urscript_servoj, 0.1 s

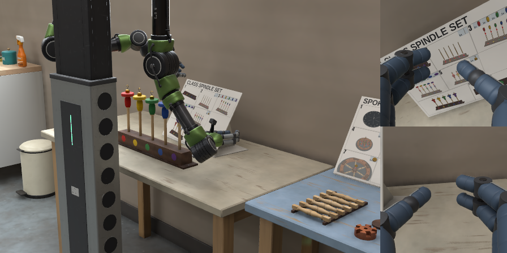R joints 80 -8 47 69 -106 -55, 340 -327 150, 100 -6 0, -6 -100 0, 28, tips 0 -23 145, 12 22 146, -12 22 147. L joints -30 -28 128 25 -58 52, 421 25 349, 86 -18 -48, -43 -77 -47, 30, tips 0 24 146, 12 -23 147, -12 -23 147. Torso joints 837. Base. Camera -1264 -1612 740, 70 66 -26, 68 -73 0
servoj([1.3958, -0.1440, 0.8142, 1.1982, -1.8541, -0.9538]) # right
rq_move(198) # right
set_thumb([0.000, -0.023, 0.145]) # right
set_index([0.012, 0.022, 0.146]) # right
set_middle([-0.012, 0.022, 0.147]) # right
servoj([-0.5262, -0.4903, 2.2294, 0.4349, -1.0050, 0.9012]) # left
rq_move(195) # left
set_thumb([0.000, 0.024, 0.146]) # left
set_index([0.012, -0.023, 0.147]) # left
set_middle([-0.012, -0.023, 0.147]) # left
set_torso([0.837])
set_base([0.000, 0.000, 0.0000])

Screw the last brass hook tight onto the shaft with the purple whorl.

servoj([1.4150, -0.1472, 0.8193, 1.1848, -1.8681, -0.9585]) # right
rq_move(197) # right
set_middle([-0.012, 0.022, 0.146]) # right
servoj([-0.5376, -0.5028, 2.2393, 0.4265, -0.9952, 0.9097]) # left
set_base([0.032, 0.000, 0.0008])
